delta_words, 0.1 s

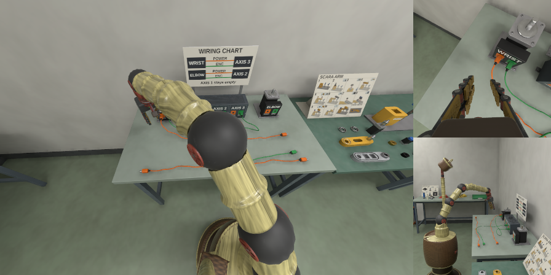R -293 541 542, -20 94 27, 81 0 59, 42. Camera 702, 0 80 60, 100 0 0

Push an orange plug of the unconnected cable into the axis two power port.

R left 1 up 5 near 29 ccw 9
